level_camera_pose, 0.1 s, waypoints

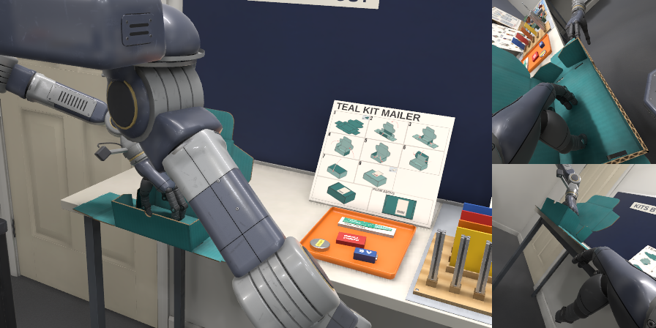R 62 605 868, -29 78 55, -37 -63 69, 90, tips 15 -6 124, 24 99 126, 7 99 125, -10 40 66, -21 40 59. L -175 527 1099, 1 100 4, -91 -1 40, 55, tips 14 -14 124, 24 -84 124, 7 -83 125, -9 -41 64, -21 -40 58. Base. Camera 1344, 2 33 94, 100 -5 0
R516651467471578555463437569090t500500500i500500500m500500500r500500500l500500500 L456632525501600504409499540055t500500500i500500500m500500500r500500500l500500500 B500500500

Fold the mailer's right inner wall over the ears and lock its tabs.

R513642469470579554462438569088t500504501i500499500r500499499 L455635525498600505409496541057t501502500i500501501m500500501l500500499
